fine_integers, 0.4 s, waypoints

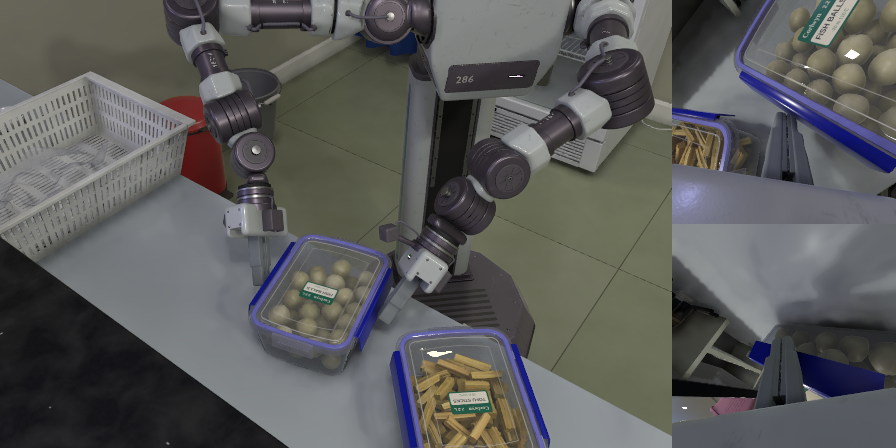R 487 -481 55, 74 0 -68, -52 63 -57, 0. L 586 -299 55, 38 -62 -69, -84 8 -53, 0. Camera 1286 -456 863, -76 9 -64, 12 99 0
48746,-48069,5493,-10072,21317,-4442,0,58590,-29910,5541,16939,-22445,12074,0

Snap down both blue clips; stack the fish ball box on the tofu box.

49645,-46529,12639,-10107,21000,-4118,0,57735,-30931,12651,16672,-22244,12125,2
